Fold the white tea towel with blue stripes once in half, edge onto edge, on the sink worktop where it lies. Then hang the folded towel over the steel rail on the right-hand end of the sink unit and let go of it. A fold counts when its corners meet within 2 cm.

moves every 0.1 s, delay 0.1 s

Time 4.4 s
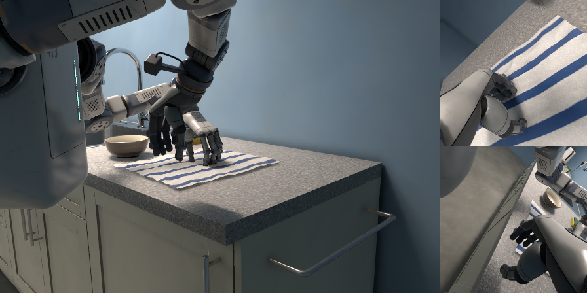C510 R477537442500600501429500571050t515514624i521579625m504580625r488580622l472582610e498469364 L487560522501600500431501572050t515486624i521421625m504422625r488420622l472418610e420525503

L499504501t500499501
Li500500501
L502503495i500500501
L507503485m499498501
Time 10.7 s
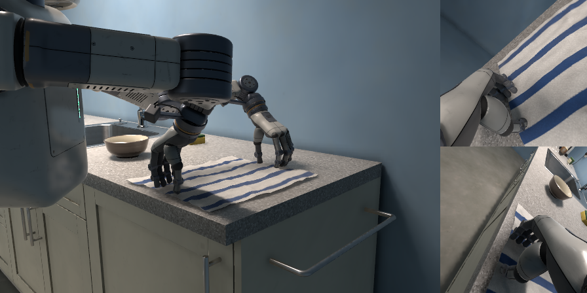C510 R473559458500600500432500573050t515515625i521580625m504580626r488580622l472582610e497499378 L534560516500600500431500573050t515485625i521421625m504421625r488420622l472418610e464517501

Li499500500
hold
hold
R500502500 Lt500501500
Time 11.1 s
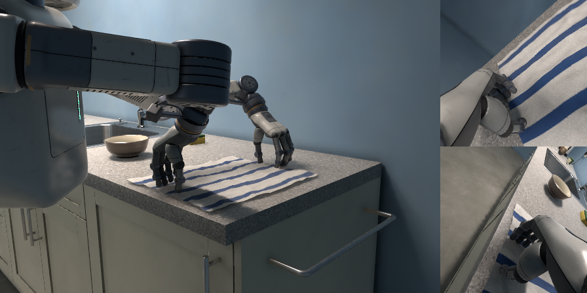C510 R474559460500600500432500573050t515514625i521579626m504580626r488580622l472582610e497500379 L534560516501600500431501573049t515485624i521421625m504421625r488420622l472418610e464517501

R500506501
R500509501
R500508501 Lt500501501m500498502
R500506500
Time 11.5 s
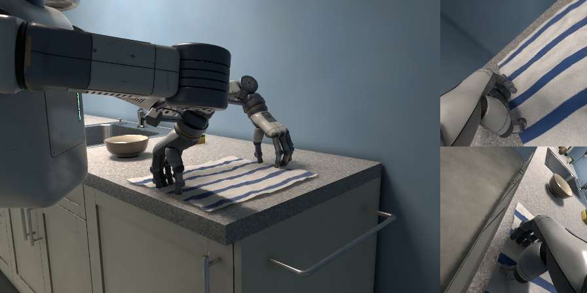C510 R473561460500600500432500573050t515514625i521579626m504579625r488580622l472582610e497501379 L534560516501600500431501573049t515485624i521421625m504421625r488420622l472418610e464517501

R500506500500500500500
Rt500501500i500501500 Lt501500500m500497501
Ri500502500
R501505499m500501500
Rt499502500
Ri500502500
Rt500506500i500495500m500495500r500495500l500496500 Lt500495500i501505500m500504500r500505500l500504500
Lm500505500
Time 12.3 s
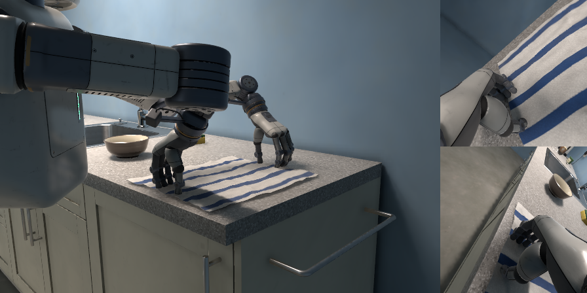C510 R473561460500600500432500573050t515514624i521579625m504579625r488580622l472582610e497501379 L534560516501600500431501573050t515486624i520421625m504421625r488420622l472418610e464517501

R501504500t500505500m500495500r500495500 L500505500500500501500i500505500r500505500
Rt500505500i500495500m500495500r500495500l500496500 Lt500495500i500505500m500505500r500505500l500504500
R500503500t500505500i500495500m500495500r500495500 Li500505500m500505500r500505500
Ri500495500m500495500r500495500l500496500 Lt500495500i500505500m500505500r500505500l500504500
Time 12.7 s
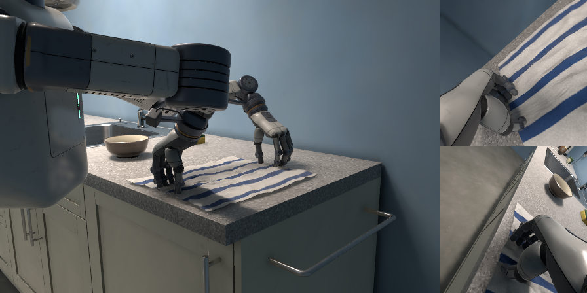C510 R473561460500600500432500573041t515517625i521573625m504573625r488573622l472577610e497501379 L534560516501600500431501572040t515482625i521427625m504427625r488427622l472423610e464517501

Rt500505500i500495500m500495500r500495500l500496500 Lt500495500i500505500m500505500r500505500l500504500
Rt500505500i500495500m500495500r500495500l500496500 L499504500t500495500i500505500m500505500r500505500l500504500
Rt500506500i500495500m500495500r500495500l500496500 Lt500494500i500505500m500505500r500505500l500504500
R501504500t501506500i500495500m500495500r500495500l500495500 Lt501494500i500505500m500505500r500505500l500505500
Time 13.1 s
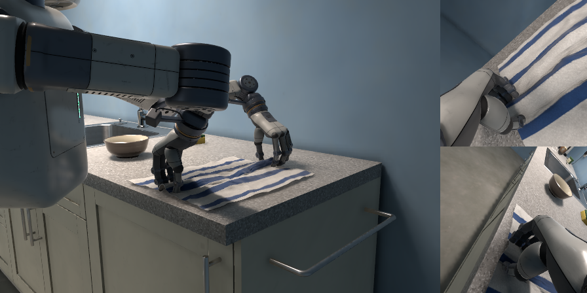C510 R473561460500600500432500573033t514520625i521568625m504568625r488568622l472572610e497501379 L534560516500600500431500573032t514479625i521432625m504432625r488433622l472428610e464517502

Rt501506500i500495500m500495500r500495500l500495500 Lt501494500i500505500m500505500r500505500l500505500
Rt500506500i500495500m500495500r500495500l500495500 Lt501493500i500505500m500505500r500505500l500505500
R500503499t500507500i500494500m500495500r500494500l500494500 L500505500t500493500i500505500m500505500r500505500l500506500
Rt500507500i500494500m500495500r500494500l500494500 Lt500493500i500505500m500505500r500505500l500506500
